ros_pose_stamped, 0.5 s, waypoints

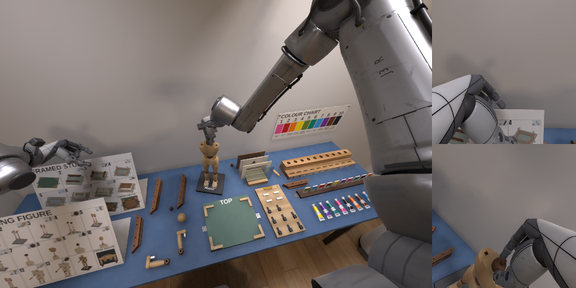R 668 -110 340, 0 0 -100, 98 19 0, 11, tips 15 30 134, 17 68 135, 7 48 68, -11 46 60. L 671 377 341, 15 -56 -81, -96 -28 2, 34, tips 13 -16 134, 17 -86 136, 7 -47 80, -11 -43 71. Base. Head -13 42. Camera 137 -17 804, 72 -17 -67, -23 -97 0
right_pose: {position: {x: 0.6683, y: -0.1101, z: 0.3399}, orientation: {x: -0.635, y: -0.772, z: 0.000, w: 0.001}}
right_gripper: {position: 0.0115}
right_thumb: {thumb_x: 0.0153, thumb_y: 0.0304, thumb_z: 0.1338}
right_index: {index_x: 0.0171, index_y: 0.0678, index_z: 0.1354}
right_middle: {middle_x: 0.0074, middle_y: 0.0484, middle_z: 0.0678}
right_ring: {ring_x: -0.0107, ring_y: 0.0461, ring_z: 0.0603}
left_pose: {position: {x: 0.6710, y: 0.3771, z: 0.3410}, orientation: {x: 0.765, y: -0.567, z: 0.237, w: 0.190}}
left_gripper: {position: 0.0345}
left_thumb: {thumb_x: 0.0128, thumb_y: -0.0155, thumb_z: 0.1340}
left_index: {index_x: 0.0166, index_y: -0.0857, index_z: 0.1358}
left_middle: {middle_x: 0.0071, middle_y: -0.0467, middle_z: 0.0801}
left_ring: {ring_x: -0.0107, ring_y: -0.0432, ring_z: 0.0711}
base: {forward: 0.0000, left: 0.0000, turn_left: 0.000}
head: {pan: -0.229, tilt: 0.735}

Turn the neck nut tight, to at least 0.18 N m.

right_pose: {position: {x: 0.6679, y: -0.1098, z: 0.3422}, orientation: {x: -0.411, y: -0.911, z: 0.000, w: 0.005}}
right_gripper: {position: 0.0143}
right_thumb: {thumb_x: 0.0149, thumb_y: 0.0282, thumb_z: 0.1331}
right_index: {index_x: 0.0169, index_y: 0.0700, index_z: 0.1357}
right_middle: {middle_x: 0.0074, middle_y: 0.0484, middle_z: 0.0677}
right_ring: {ring_x: -0.0107, ring_y: 0.0458, ring_z: 0.0601}
left_pose: {position: {x: 0.6711, y: 0.3770, z: 0.3409}, orientation: {x: 0.765, y: -0.567, z: 0.237, w: 0.190}}
left_thumb: {thumb_x: 0.0127, thumb_y: -0.0148, thumb_z: 0.1341}
left_index: {index_x: 0.0171, index_y: -0.0855, index_z: 0.1357}
left_middle: {middle_x: 0.0071, middle_y: -0.0471, middle_z: 0.0798}
head: {pan: -0.228, tilt: 0.734}
